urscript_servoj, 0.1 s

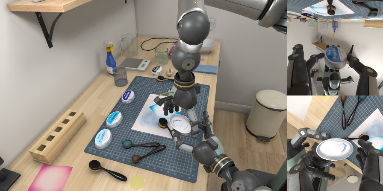R joints 114 50 -115 118 -77 11 -114, 466 -257 919, 0 1 -100, 0 -100 -1, 118, tips 0 -68 145, 23 67 147, 0 68 147, -23 66 147. L joints 36 17 -65 91 -23 14 -52, 469 -236 903, 5 -100 0, 100 5 -1, 58, tips 0 40 145, 23 -88 141, 0 -36 146, -23 -88 141. Torso joints 681. Camera 758 122 1393, -31 -73 -61, -90 43 -7
servoj([1.9960, 0.8796, -2.0094, 2.0593, -1.3432, 0.1924, -1.9962]) # right
rq_move(16) # right
set_thumb([0.000, -0.068, 0.145]) # right
set_index([0.023, 0.067, 0.147]) # right
set_middle([0.000, 0.068, 0.147]) # right
set_ring([-0.023, 0.066, 0.147]) # right
servoj([0.6325, 0.2936, -1.1298, 1.5892, -0.3937, 0.2436, -0.9142]) # left
rq_move(139) # left
set_thumb([0.000, 0.040, 0.145]) # left
set_index([0.023, -0.088, 0.141]) # left
set_middle([0.000, -0.036, 0.146]) # left
set_ring([-0.023, -0.088, 0.141]) # left
set_torso([0.681])

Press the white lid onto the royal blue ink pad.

servoj([2.1520, 0.8550, -2.0870, 2.0732, -1.3281, 0.2995, -1.9811]) # right
rq_move(17) # right
set_middle([0.000, 0.067, 0.146]) # right
servoj([0.6252, 0.2895, -1.1179, 1.5884, -0.4075, 0.2383, -0.8663]) # left
rq_move(169) # left
set_thumb([0.000, 0.022, 0.142]) # left
set_middle([0.000, -0.010, 0.140]) # left
